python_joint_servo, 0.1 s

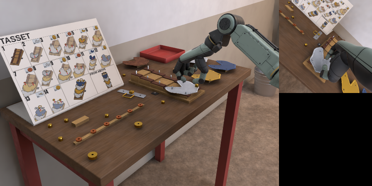R joints 8 -3 119 16 -82 -24, 526 9 851, -1 0 -100, 95 32 0, 12, tips 22 34 129, 23 79 131, 8 52 89, -13 49 80. Torso joints 660. Base. Camera -92 782 1277, 69 -58 -43, -65 -76 -1
arm.servo_j([0.142, -0.052, 2.073, 0.277, -1.440, -0.422])
arm.gripper.move(0.012)
arm.move_thumb(0.022, 0.034, 0.129)
arm.move_index(0.023, 0.079, 0.131)
arm.move_middle(0.008, 0.052, 0.089)
arm.move_ring(-0.013, 0.049, 0.080)
torso.move(0.660)
base.move(0.000, 0.000, 0.000)

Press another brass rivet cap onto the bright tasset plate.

arm.servo_j([0.001, -0.040, 2.062, 0.200, -1.410, -0.297])
arm.move_ring(-0.013, 0.049, 0.079)
